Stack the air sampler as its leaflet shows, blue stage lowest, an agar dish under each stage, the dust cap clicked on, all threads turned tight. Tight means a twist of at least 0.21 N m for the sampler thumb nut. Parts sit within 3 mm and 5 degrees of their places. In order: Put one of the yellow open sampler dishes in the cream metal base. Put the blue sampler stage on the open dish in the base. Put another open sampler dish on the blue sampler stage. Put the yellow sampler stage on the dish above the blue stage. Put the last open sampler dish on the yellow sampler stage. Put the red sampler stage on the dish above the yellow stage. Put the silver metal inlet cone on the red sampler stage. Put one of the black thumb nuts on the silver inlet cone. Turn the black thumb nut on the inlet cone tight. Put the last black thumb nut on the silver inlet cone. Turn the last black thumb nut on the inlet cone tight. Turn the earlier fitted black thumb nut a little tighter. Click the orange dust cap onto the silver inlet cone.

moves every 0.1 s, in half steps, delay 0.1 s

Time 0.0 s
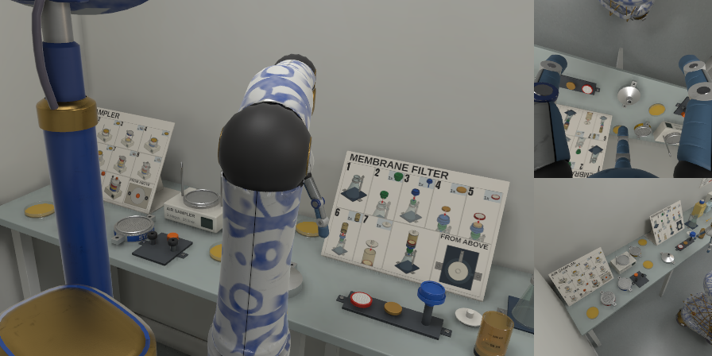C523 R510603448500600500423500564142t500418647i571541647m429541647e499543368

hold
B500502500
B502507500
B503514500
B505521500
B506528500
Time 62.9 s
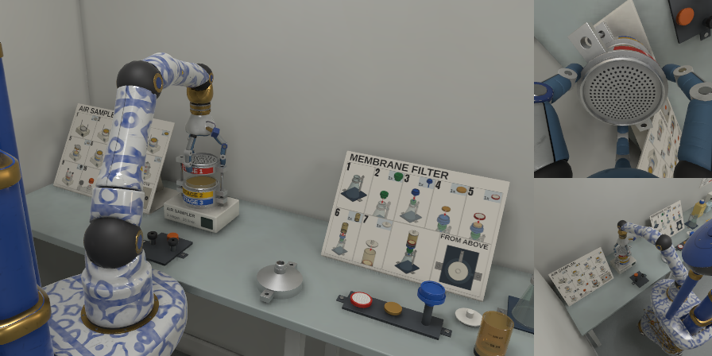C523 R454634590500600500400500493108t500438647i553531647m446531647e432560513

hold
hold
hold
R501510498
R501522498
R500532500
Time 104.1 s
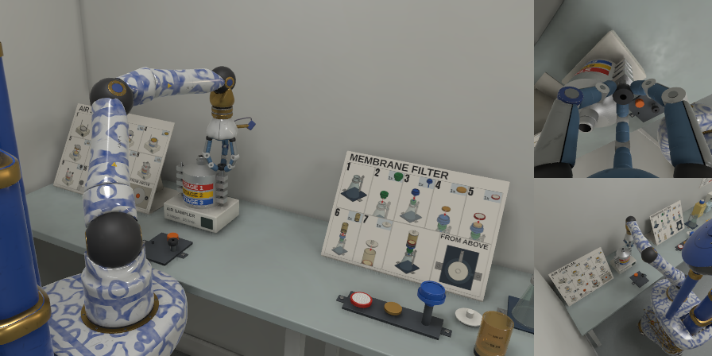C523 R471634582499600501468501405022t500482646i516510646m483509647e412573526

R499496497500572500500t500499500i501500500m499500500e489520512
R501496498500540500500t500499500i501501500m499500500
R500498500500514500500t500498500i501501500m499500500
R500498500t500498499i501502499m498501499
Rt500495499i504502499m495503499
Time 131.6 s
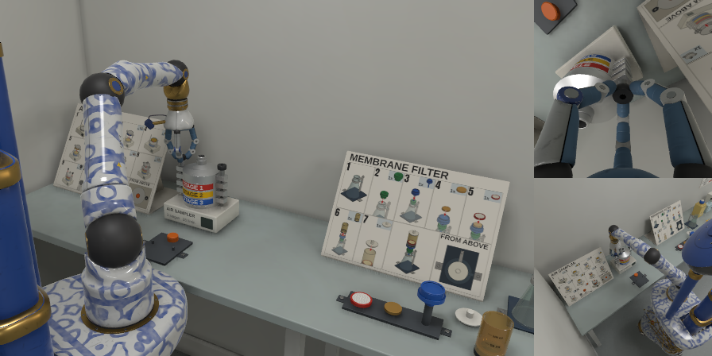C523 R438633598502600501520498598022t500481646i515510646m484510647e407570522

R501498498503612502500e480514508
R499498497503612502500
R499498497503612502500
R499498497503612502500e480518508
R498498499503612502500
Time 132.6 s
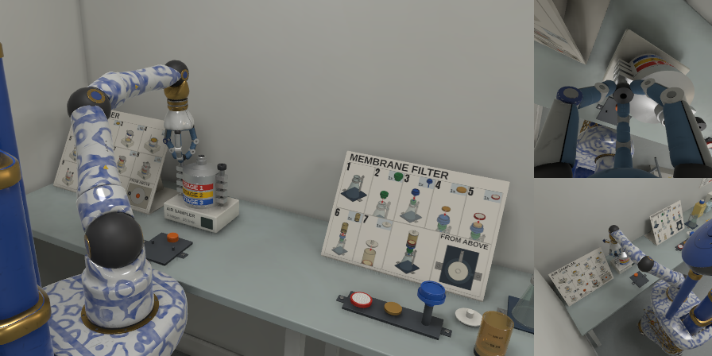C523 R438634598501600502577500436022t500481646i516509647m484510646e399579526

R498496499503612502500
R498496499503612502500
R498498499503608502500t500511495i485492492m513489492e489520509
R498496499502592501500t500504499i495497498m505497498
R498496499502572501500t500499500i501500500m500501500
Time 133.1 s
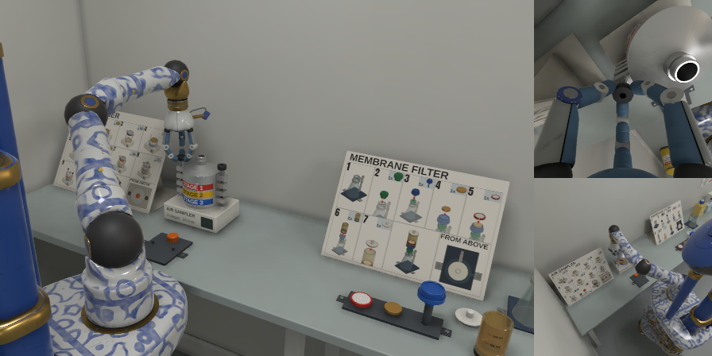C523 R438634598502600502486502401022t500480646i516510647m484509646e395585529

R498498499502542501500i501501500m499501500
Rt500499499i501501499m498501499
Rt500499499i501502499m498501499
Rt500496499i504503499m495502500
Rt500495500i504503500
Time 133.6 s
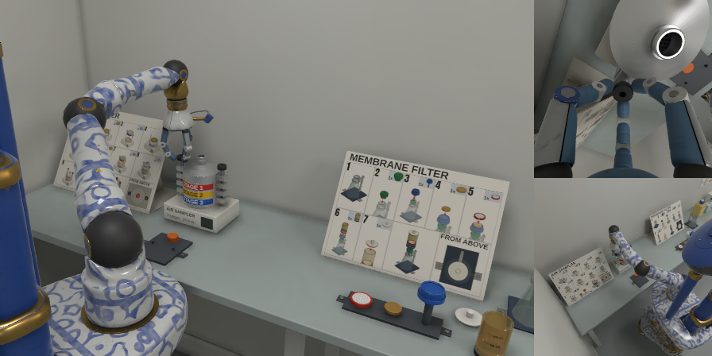C523 R438634598502600502462502408028t500477646i519511647m482511646e395585529

R500498500500496500500t500497500m496502501
R500498500498474499500i502501500
R501500498498448499500e503496499
R503500499498424499500
R500500500497406498500
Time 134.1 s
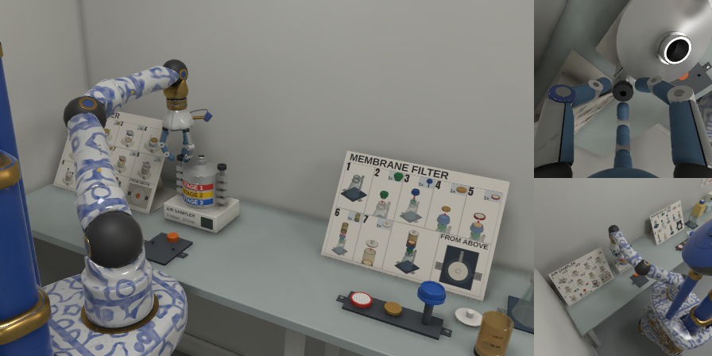C523 R438634598502600502487502401036t500474646i523513646m478513646e396584528

R500498500497398498500
R500500500497396498500e508482491
R500500500498396499500
R500500500498396499500e508484491
R501498498497396498500
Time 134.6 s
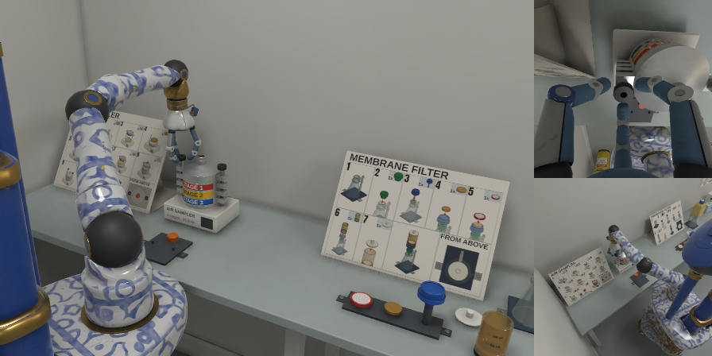C523 R438634598502600502573500432037t500474646i523514646m478513646e399579526

R500500500497396498500
R500498500498396499500
R503498499498396499500e513484492
R500500500497396498500
R500500500498398496500
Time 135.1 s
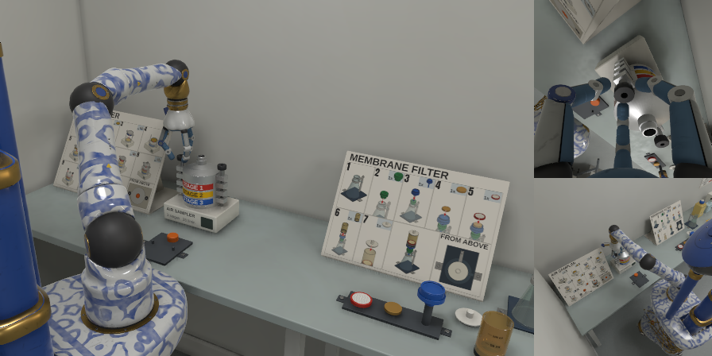C523 R438633598502600502598498521037t500474646i523514646m478513646e402574524

R501498498497398498500
R501498498497396498500e516488494
R500500500497396498500
R500500500498396499500
R502500501498396499500
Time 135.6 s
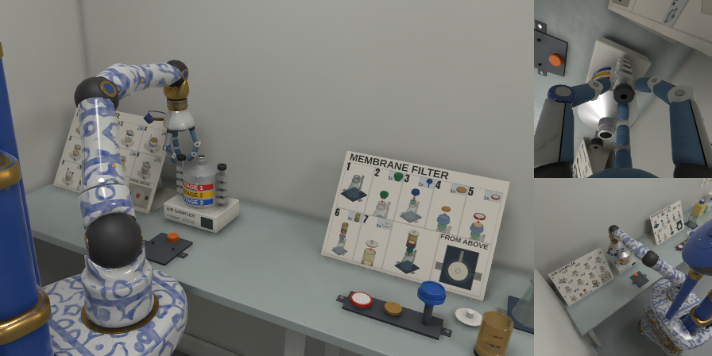C523 R438633598502600502539498592037t500474646i523514646m478513646e407570521

R500500500497400498500t500502500i498499500m502499500e515490496
R500500500497414498500t500504500i496498500m504498500
R500498500498432499500
R500498500500462500500t500504500i496497500m504498500
R498500499500488500500t500504500i496497500m504497500
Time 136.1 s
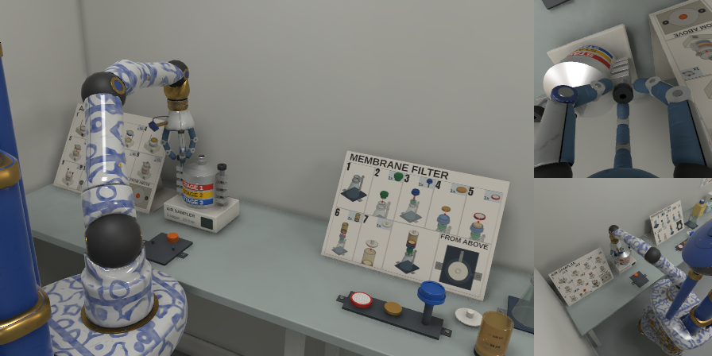C523 R438633598502600502463499593029t500477646i520512646m481511646e411568520

Rt500504500m504497500
Rt500502500i496498500m500500499
R500500500500504500500t500503499i496497498m506497497
R500500500500526500500t500512495i485491492m517490491
R500500500502554501500t500517492i480488487m522487487
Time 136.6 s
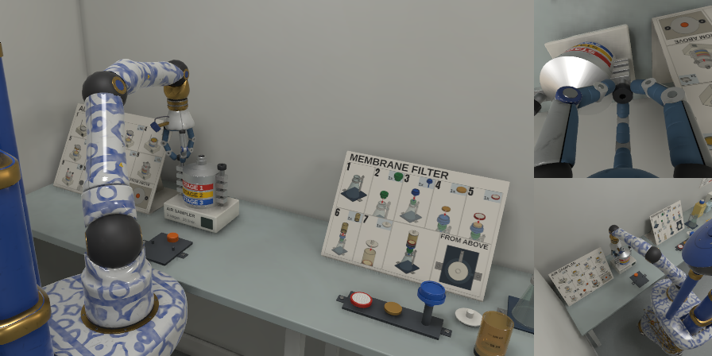C523 R438633598502600502464499593024t500480647i517509647m482511646e411568520

R500500500502582501500t500516492i480490488e481512506
R499498497503602502500t500516491i478490487m520485487
R500498500503608502500t500518491i476489485m522483485
R500498500503610502500t500520489i473488482m525481482e480518508
R500498500503610502500i472487481m526480481
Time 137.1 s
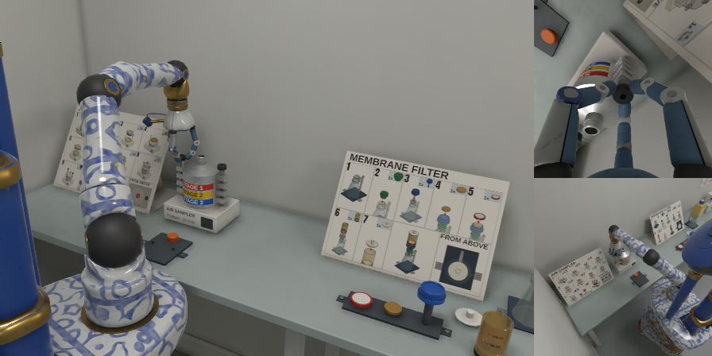C523 R438634598502600501546498589021t500482646i516508646m485511646e406571522

R499498497503610502500t500520489
R499498497503610502500e480516508
R499498497503608502500
R499498497503596502500i471488481m524478481
R498498499503582502500
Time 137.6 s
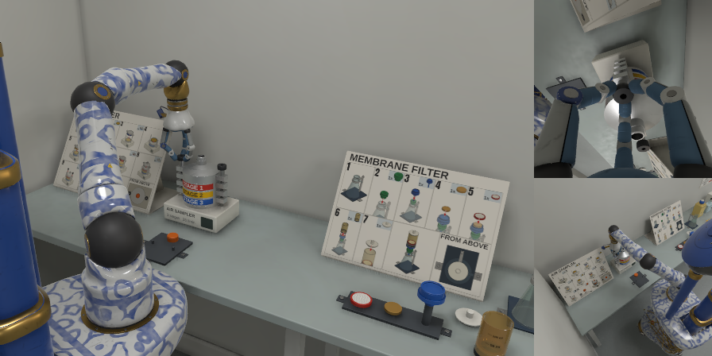C523 R438634598502600501600498509021t500482645i517507646m486512646e401575524

R498498499502574501500i470490481m522477482e486516507
R498498499502574501500
R498498499503574502500i469491481
R498498499503574502500
R498498499502574501500i468492481m521476482
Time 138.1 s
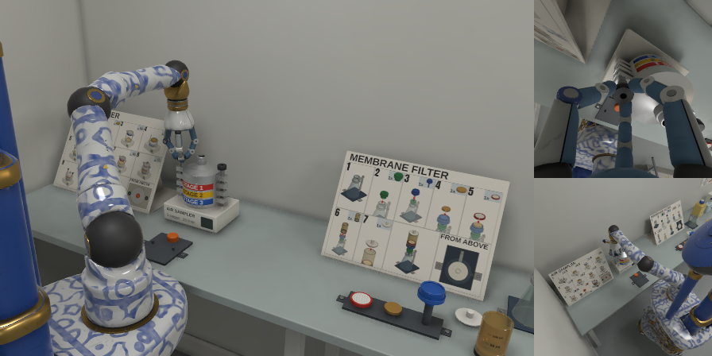C523 R438634598502600502582500443021t500482645i517506646m487512645e399579526

R498498499502570501500e488516507
R498498499502554501500i467494480m519474482
R498498499502536501500
R498498499502528501500t501520489i466496480m518472482
R500498500500490500500
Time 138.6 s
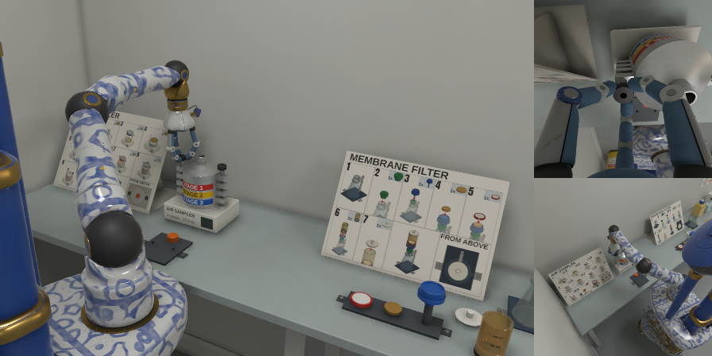C523 R438634598501600501546501411021t500482645i519504646m489514645e397581527

Rt501521489i465498480m516470482
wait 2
Rt501521488i466497480m517470481
Rt501511495i481497491m513487492
R498498499t500501500i500500501m501500500
Rt500499500i501501500m499500500
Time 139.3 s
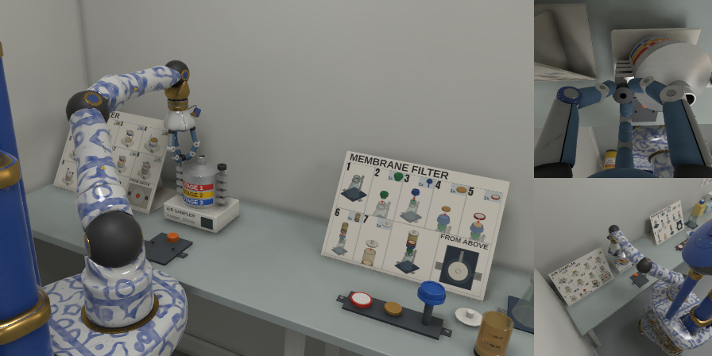C523 R438634598501600501553500415021t500482646i518506646m488513646e398581527

Rt500498500m498500500
Rt500498499i500502499m497499500
Rt500498500i501502500m497500500
Rt500493500i505506500m491501500
Rt500494501i505507500m491501501
Ri503506500m493500501
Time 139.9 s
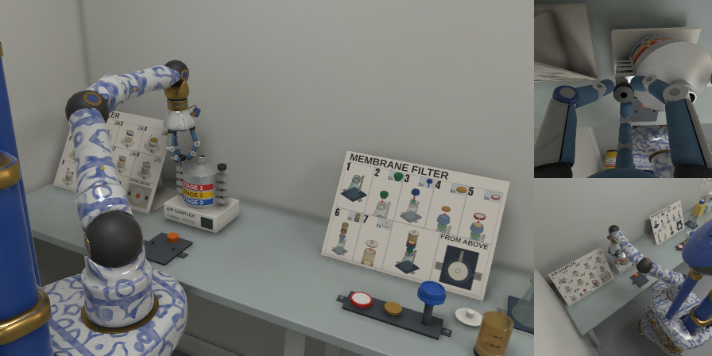C523 R438634598501600501552501415033t500476646i523509646m482515646e398581527

hold
R500490500t500498500m497500500
R500474500497500501500m498500500
R507458497496490502500
R514446493498472503500
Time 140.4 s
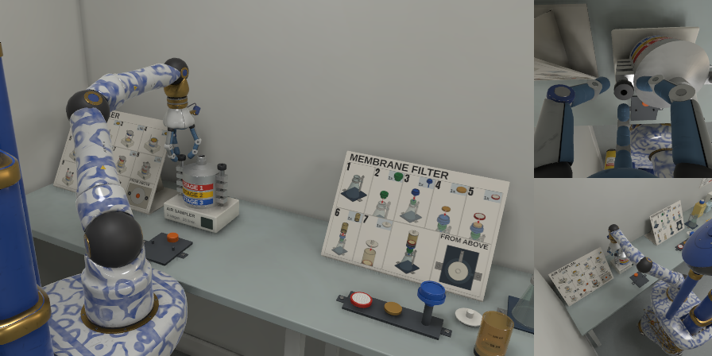C523 R438630598501600500553499415041t500472646i525514646m475515647e400579527

R526448486499450502500
R534464482500428500500e526478491
R538478480498414499500e521480490
R540486481498410499500e522478489
R538490480498410499500e523476487
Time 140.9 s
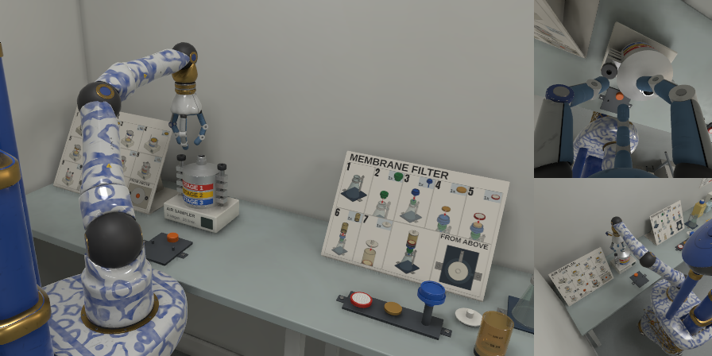C523 R446620594500600500591500459041t500471646i525514646m475515647e407573524

R537494482500410500500e523478487
R534496482500410500500e522478486
R534498482498410499500e522480489
R533500484498408499500e524482490
R533502484498408499500e525484488
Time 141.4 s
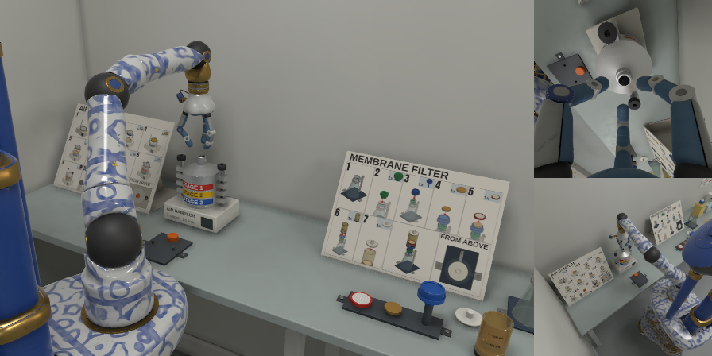C523 R455619589500600500591500541041t500471646i525514646m475515647e413567521

R533504484498410499500e523484487
R533506484498410499500e523484487
R532508485500410500500e523484487
R533512484500410500500
R532516485498410499500
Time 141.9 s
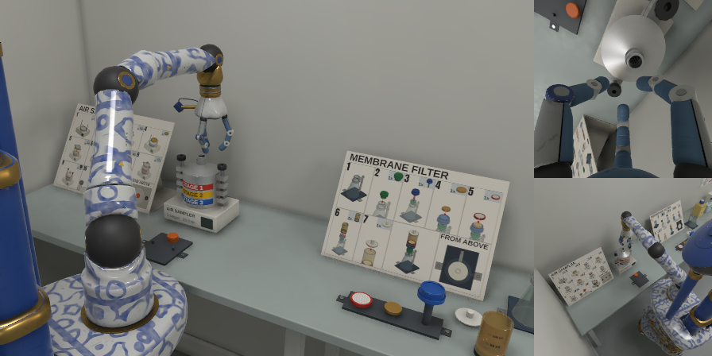C523 R464621585500600500531500595041t500471646i525514646m475515647e420563517

R530522484498410499500
R523526487498420499500
R516526491500438500500
R508520496500462500500e502500501
R504510498500484500500
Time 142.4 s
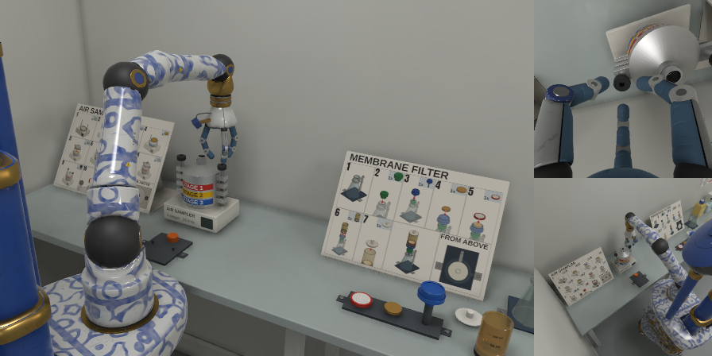C523 R470627582500600500462500593041t500471646i525514646m475515647e425561515

hold
hold
R499510502m500499500
R497522501t500504499i494497498m506496498
R500526500t500502500i498499500m502499500
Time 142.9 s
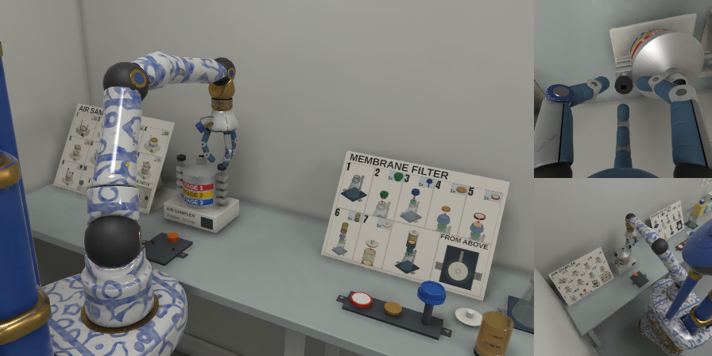C523 R470629582500600500459500591041t500471646i525514646m475514647e424561516

R500522500t500504500i496498500m504498500
R500514500t500503501i498499501m503498501
Rt500504500i497498500
Rt500501500i498499500m502499500
Rt500509497i489494495m511494495
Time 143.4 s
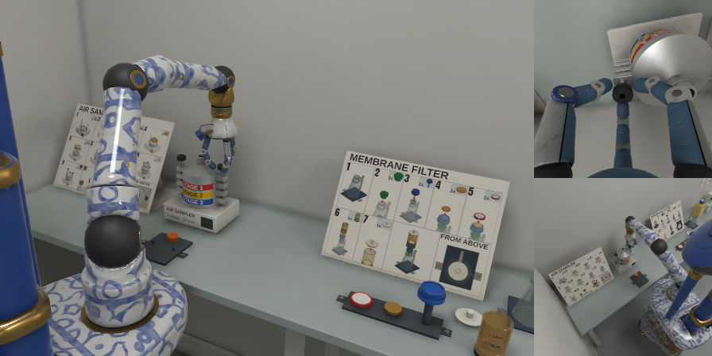C523 R470633582500600500459500591030t500477647i520511646m481511647e424562516

Rt500502500i499499500m502499500
Rt500504501i500500501m499500501
Rt500506498i492496497m509495496
Rt500515493i481489489m520488488
Rt500521488i473484481m528484480
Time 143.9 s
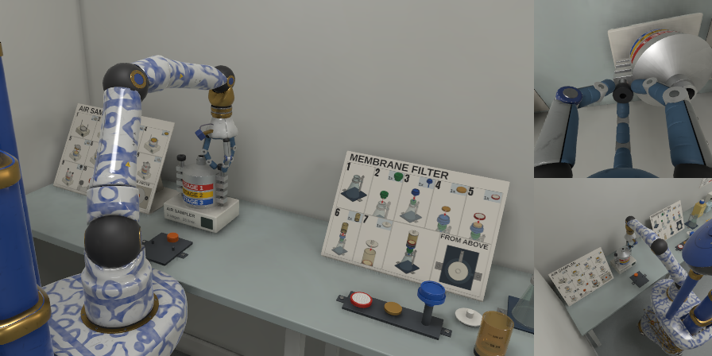C523 R470633582500600500459500591023t500480647i517510646m483510646e424562516

Rt500520488
Rm526485482
Ri475485483
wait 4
R498496499
hold
hold
R498496499500526500500
R500496500500556500500
R500496500500584500500
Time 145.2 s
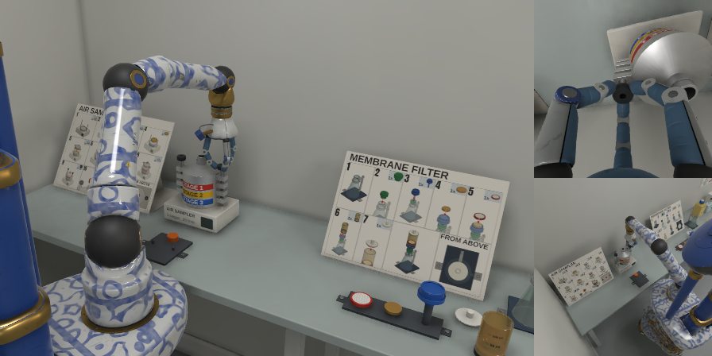C523 R470634582500600500471500596021t500481645i516508645m485511645e423562517

R498496499501602498500i473489483m523482483e477514513
R498496499501608498500
R498496499502608501500
R498496499502596501500t500519490i472491483m521480483e481514514
R498496499500582500500
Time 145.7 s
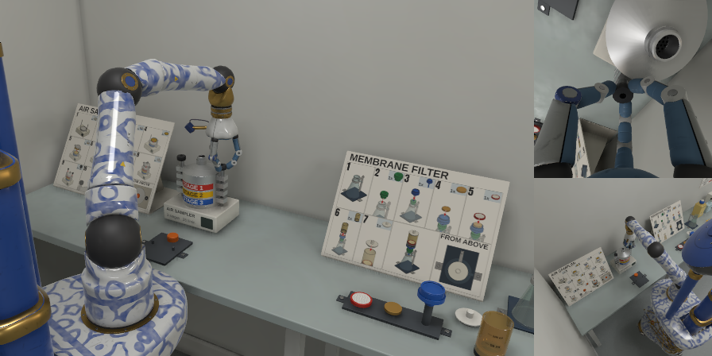C523 R470634582500600500565500576021t500482645i517506645m487512645e418566520

R498496499500576500500
R498496499503574499500i471492483m521479483
R498496499503574499500e483514510
R498496499500572500500
R498496499500554500500i470493482m520477483
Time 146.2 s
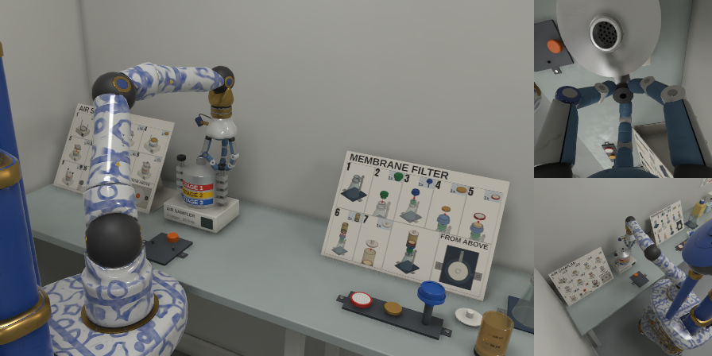C523 R470634582500600500597500524021t500482645i517506645m487512645e414570523

R498496499500536500500
R498496499500528500500i469495482m519476483
R500496500500526500500
R498498499500500500500t501518490m519475482
hold
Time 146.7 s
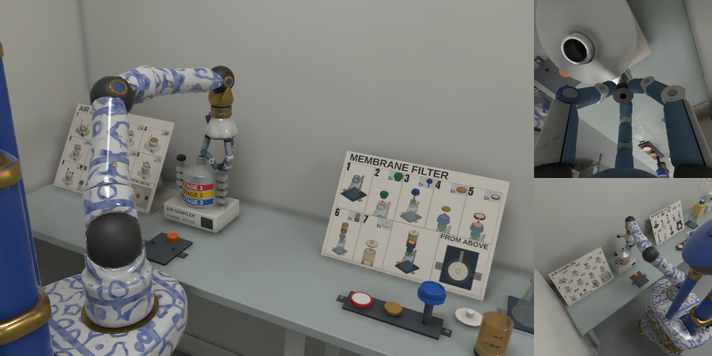C523 R470634582500600500600500495021t500482645i517506645m487513645e413571524

Rt501518490i469496482m519474482
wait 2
Rt501517491i470494483m519476483
Rt500509496i486496493m511490493
R498496499t500499500i500500501m501500500
Ri501501500m499500500
Rt500498500i501501500m498500500
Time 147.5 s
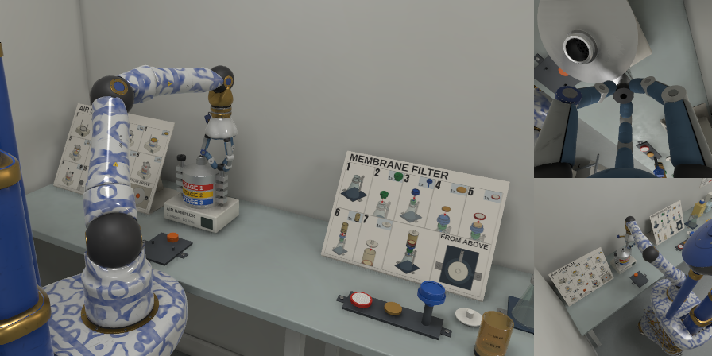C523 R470634582500600500600500499024t500481645i519508646m485514646e414571524

Rt500498500i501501499m498499499
Rt500497500i501502499m497500499
Rt500495501i504505500m493500500
Rt500495501i504505501m492500501
R503500499t500495501m494500501
R503502499
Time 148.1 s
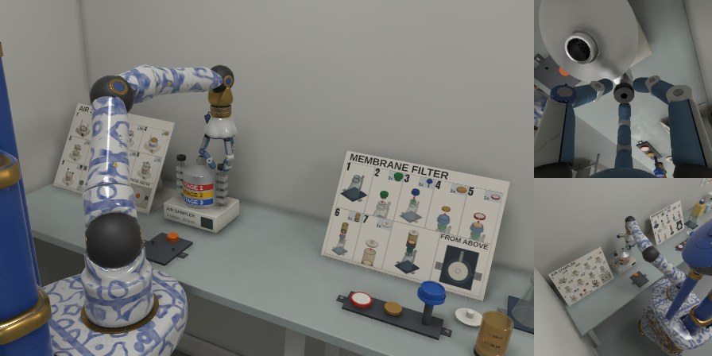C523 R470633582500600500600500499036t500475646i523512646m478514646e414571524

hold
hold
hold
R500484500t500495500i504503500m496502500
R498468496
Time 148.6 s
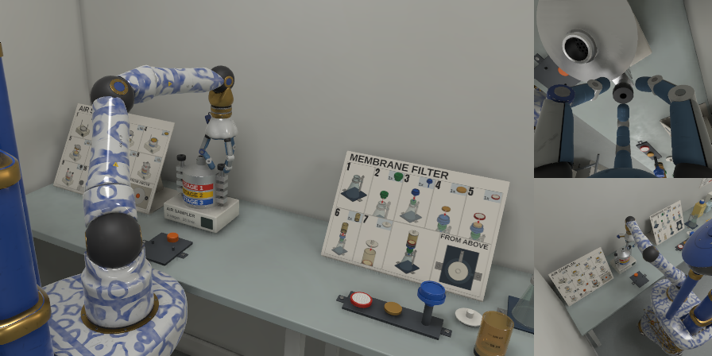C523 R470633582500600500600500499041t500472646i524514646m476515646e414571524

R489452485
R473448472502502501500
R455468452502504501500e456466451
R440500435500506500500
R434530433498506499500
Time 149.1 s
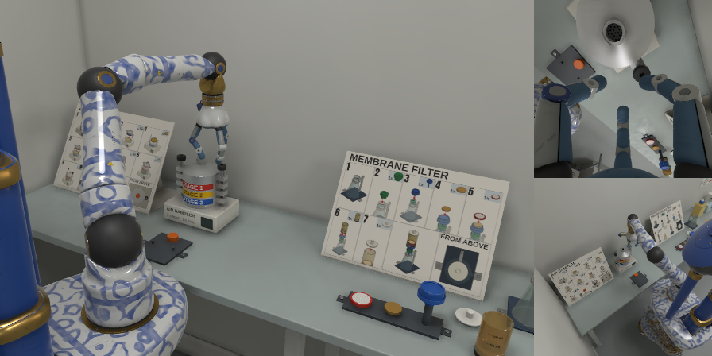C523 R462624573500600501600500497048t500468646i528516646m472516646e406563513

R436552437497506501500
R442568446497506501500
R448576455499506502500e455502467
R454582461500506500500e459508479
R459588465e465510488
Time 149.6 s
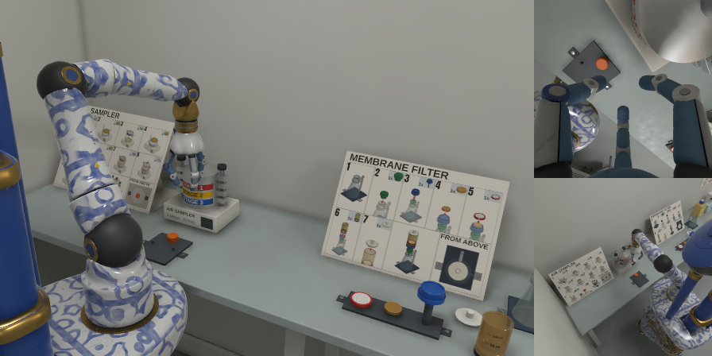C523 R447643559500600500600500491048t500468646i528516646m472516646e393560501

R463590470500504500500e471514500
R468590476499504502500
R476582481500504500500
R483570486500504500500
R488550492
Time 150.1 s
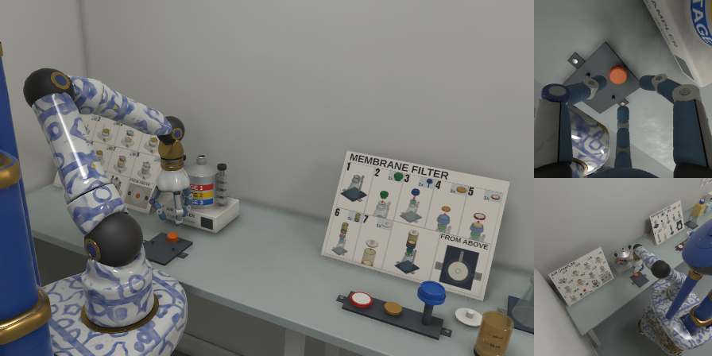C523 R439665553500600500599500488048t500468646i528516646m472516646e387564503

R495532497
R497516498
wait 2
R502498501
R502500501t500502500i498499500m502499500
R500510500i497498499m503498499
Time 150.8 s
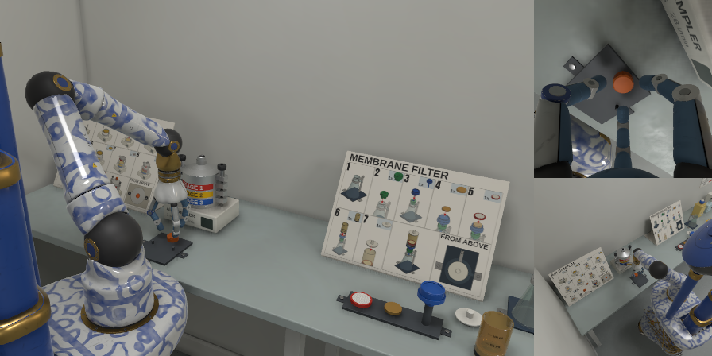C523 R438670552500600500599500487048t500468646i528516646m472516646e387565505

R500522500t500507498i491495497m509494497
R499526502t500503500i497498500m503498500
R500522500t500503500i498499501m502499501
R500512500t500502501i499500502m501500502
Rt500503501i498499501m502499501e493508503
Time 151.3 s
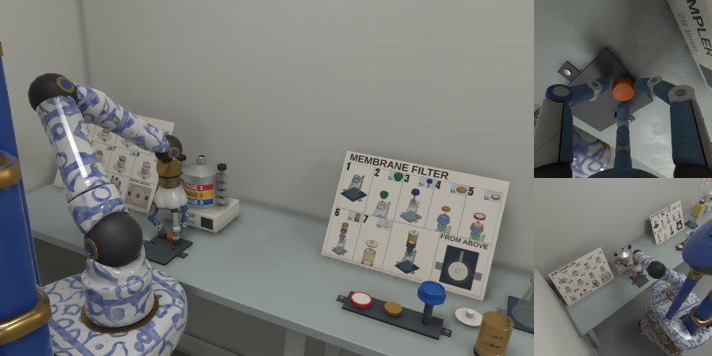C523 R438675552500600500599500487038t500473646i523513646m477513646e388567508

R500500500t500503500i497498500m503498500
Rt500504499i494496498m506496498
Rt500512496i485491493m515491493
Rt500504500i500500501m500500501
Rt500505498i493496497m507497497
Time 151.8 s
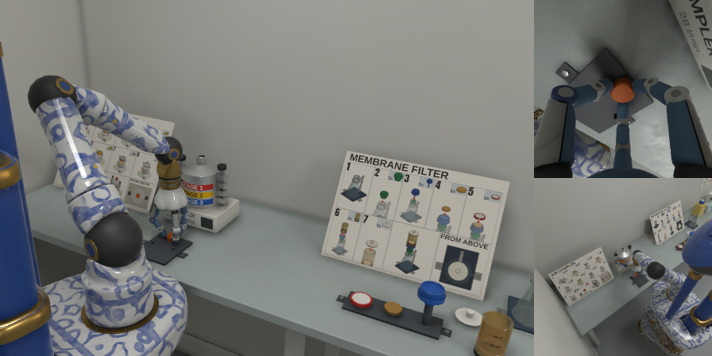C523 R438675552500600500599500487027t500478646i518510646m481510646e387568508

Rt500513494i482490491m518490491
Rt500521489i472483481m528484481
Ri473484482m527484482
hold
Rm526485483
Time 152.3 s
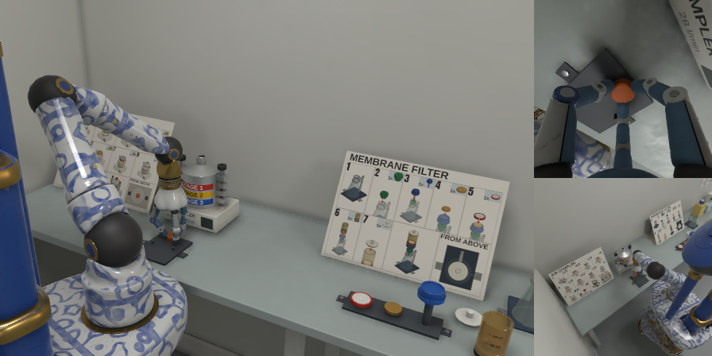C523 R438675552500600500599500487026t500479646i518510646m482510645e387568508

hold
hold
R500484500
R500466500
R501444503
R502424508
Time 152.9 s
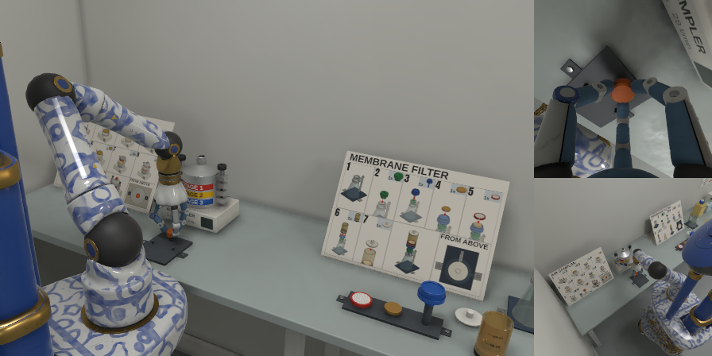C523 R438669553500600500599500488026t500479646i518510646m482510645e387565504

R504408515
R508402524e505484479
R512402532e507492493
R515404539
R517406546500502500500
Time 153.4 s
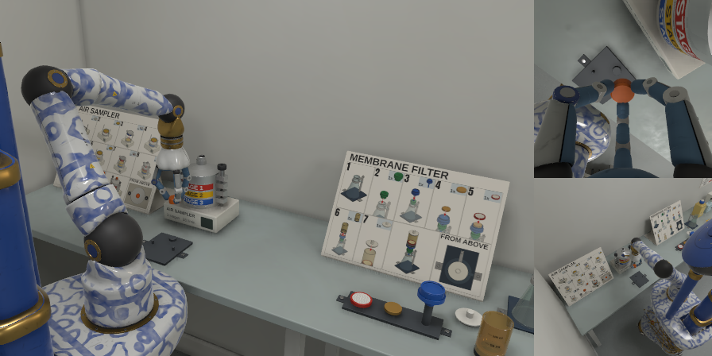C523 R440643560500600500599500488026t500479646i518510646m482510645e389561499

R522410553
R524418560
R530424566
R534434574
R538446579500502500500e553534575
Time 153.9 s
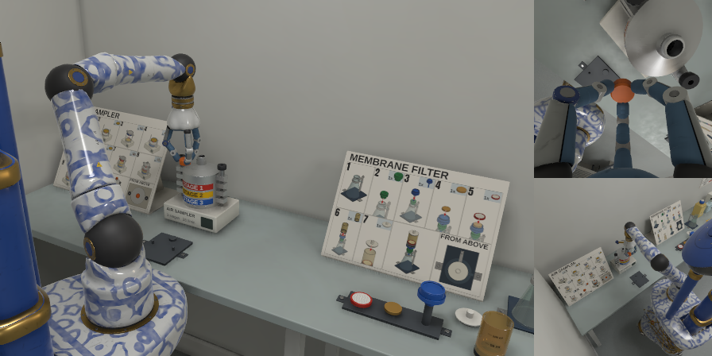C523 R447622576500600500599500487026t500479646i518510646m482510645e400563510

R539468575
R535488565
R524506543
R513518521
R504514508
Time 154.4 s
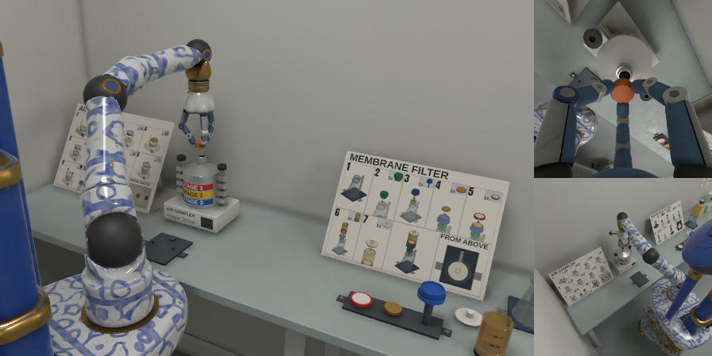C523 R454619590500600500599500486026t500479646i518510646m482510645e410571523

hold
hold
hold
R500510500
R500522500502500501500
R500526500
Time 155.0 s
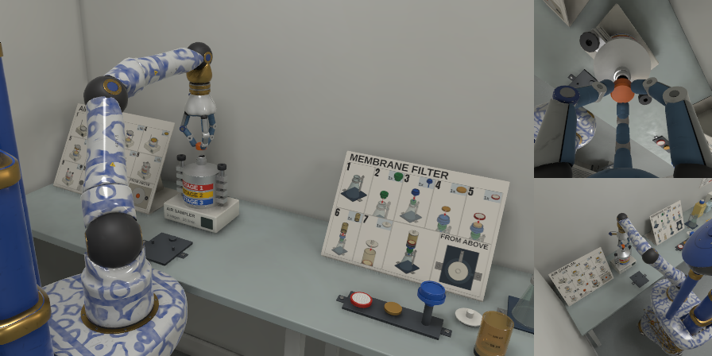C523 R455621590500600500599500486026t500479646i518510646m482510645e410571523

R501524498
R500520500
R500514500
R500512500
R500512500
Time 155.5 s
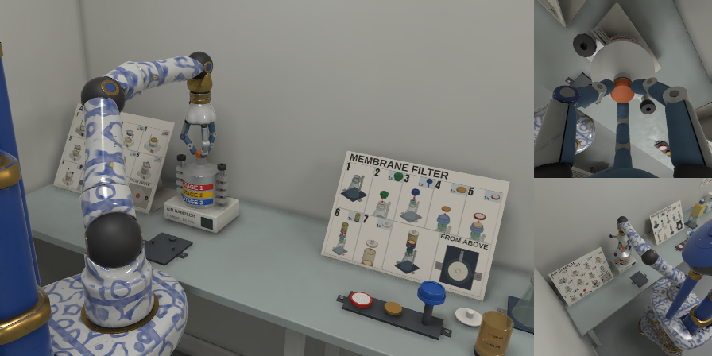C523 R455627590500600501599501486026t500479646i518510646m482510645e408572524

R500512500
R500510500
R500514500
R500518500
R500522500t500520489i474486483m525485484
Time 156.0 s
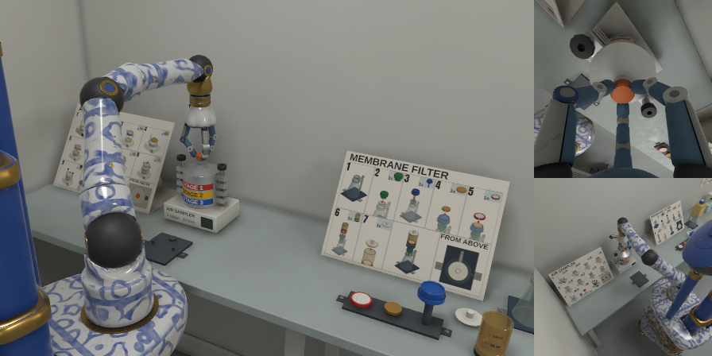C523 R455628590500600501599500486025t500479645i518510645m482510645e408572524

R500524500e493512507
R500524500
R499522502
R500514500
R500508500
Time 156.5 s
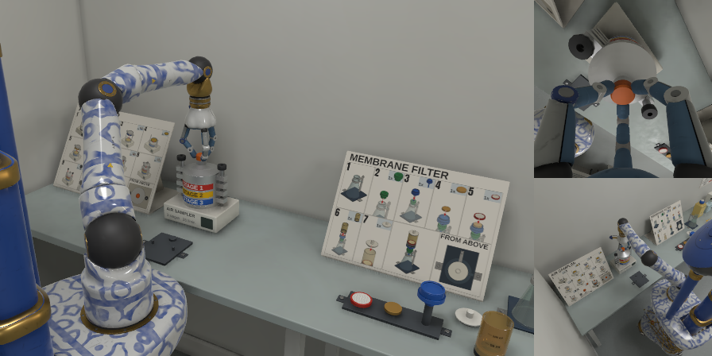C523 R455629590500600502599500486025t500479644i518510644m482510645e407573524

R500508500
hold
hold
R500500500
R500494500
R500494500
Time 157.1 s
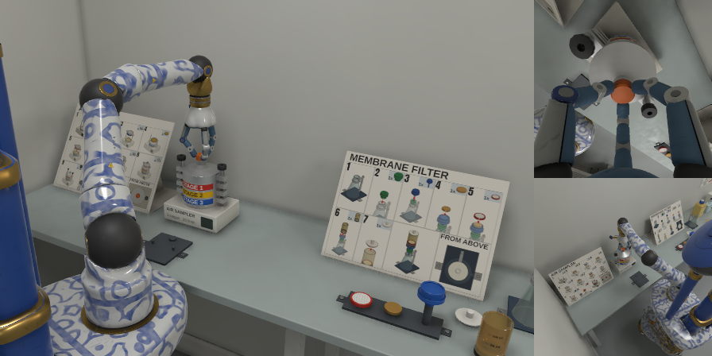C523 R455628590500600501599500486025t500479644i518511645m482510645e408573524

hold
Rt500520491i474484484m526485483
hold
Rt500515493i480488488m520488488
R500498500t500505498i493496497m507496497
R500500500t500500499i500500499m499500500
Rt500499500i501501500m499501500
R500498500t500501499i499500499m501499499
R500488500t500501499i499500499m501499499
R500474500t500498499i502501499m498501499
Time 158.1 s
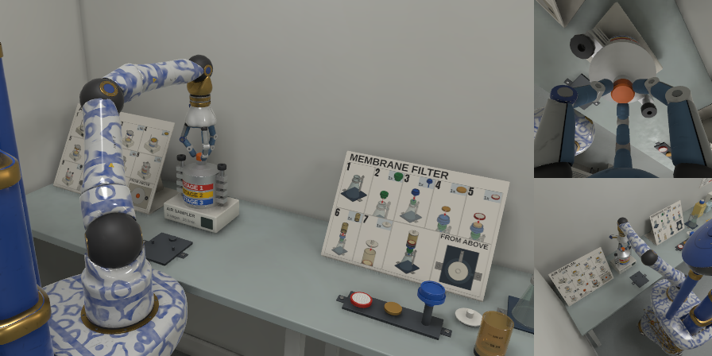C523 R455628590500600501599500486030t500477645i519512645m480511646e408572524

R499450494t500489500i510505500m490506500
R496434485t500482502i516508502m485509501
R490438454t500483502i516509502m485509501
R485450427e469456443
R481464417
